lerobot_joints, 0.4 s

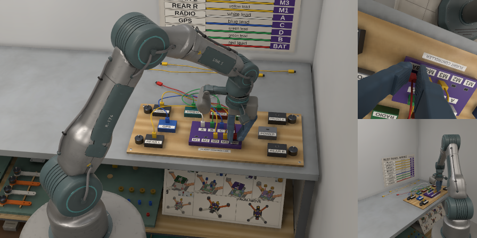R joints 70 29 102 2 52 -52, 221 -496 826, 1 5 -100, 33 94 5, 11. Torso joints 27. Base. Camera -950 -65 1964, 74 -17 -65, -24 -97 -3
{"j1.pos": 69.8, "j2.pos": 28.9, "j3.pos": 101.7, "j4.pos": 2.1, "j5.pos": 52.0, "j6.pos": -52.1, "grip.pos": 12, "t1.pos": 26.6, "forward.pos": 0.0, "left.pos": 0.0, "turn_left.pos": 0.0}

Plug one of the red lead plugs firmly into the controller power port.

{"j1.pos": 70.1, "j2.pos": 30.0, "j3.pos": 102.4, "j4.pos": 3.0, "j5.pos": 50.8, "j6.pos": -53.0, "grip.pos": 0, "t1.pos": 26.3, "forward.pos": 0.0, "left.pos": 0.0, "turn_left.pos": 0.0}
